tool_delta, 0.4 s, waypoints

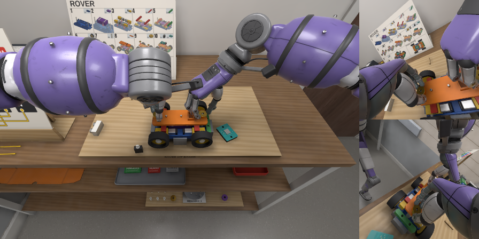R 66 351 322, 0 100 0, -96 0 -28, 19, tips 15 28 124, 24 62 126, 6 61 125, -10 40 65. L -65 351 322, 0 100 0, 31 0 -95, 20, tips 15 -26 124, 24 -60 126, 6 -62 125, -10 -40 66. Base. Head 0 50. Camera 1254, 0 77 64, 100 0 0

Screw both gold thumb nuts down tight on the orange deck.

R500499500500499586483t502511498i499493498m499494498r499500495 L500501500500499587482t501484496i499507497m499510497r500500496 B500500500
